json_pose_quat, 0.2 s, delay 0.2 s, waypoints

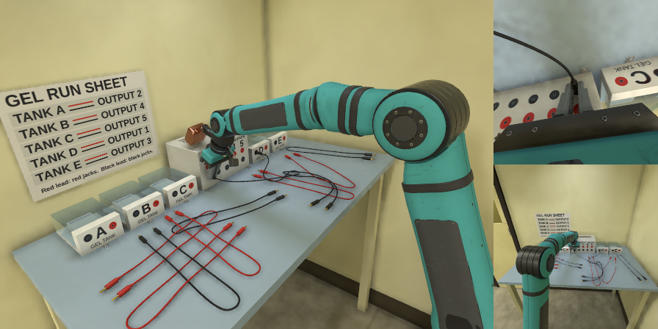R 853 -276 54, 43 -9 -90, 21 98 0, 11. Camera 259 506 505, 46 -80 -40, -88 -47 -7
{"arm": {"position": [0.853, -0.276, 0.054], "rotation": [0.224, 0.103, 0.969, -0.023], "gripper": 0.011}}

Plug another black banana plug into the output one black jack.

{"arm": {"rotation": [0.235, 0.102, 0.966, -0.025], "gripper": 0.000}}
